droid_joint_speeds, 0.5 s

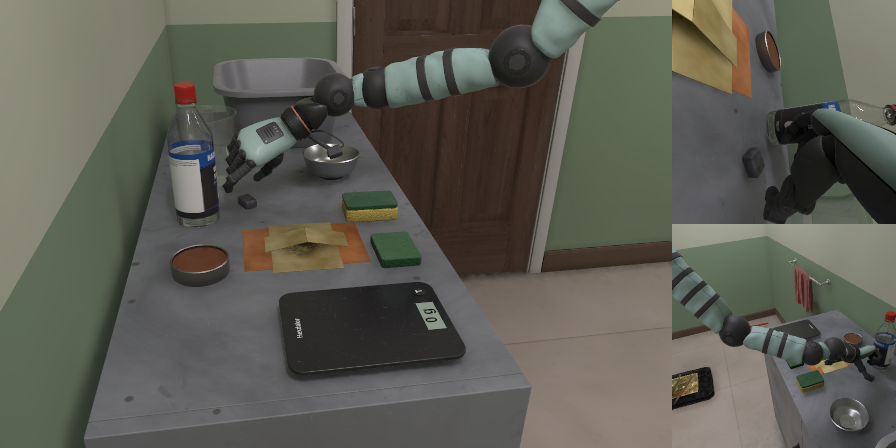R joints 50 29 52 -31 -27 -53, 529 -438 49, 29 -55 -78, 93 35 10, 40, tips 15 9 118, 24 84 119, 5 44 74, -11 40 66, -27 38 59. Torso joints 414. Base. Camera 880 544 480, -44 -78 -45, -87 49 1

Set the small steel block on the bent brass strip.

[0.00, 0.03, -0.12, 0.04, 0.08, -0.04, 0.59, 0.000, 0.002, -0.004, 0.000, -0.004, -0.005, 0.000, 0.000, 0.000, 0.000, 0.000, 0.000, 0.000, 0.000, 0.000, 0.000, 0.000, 0.000, 0.000]
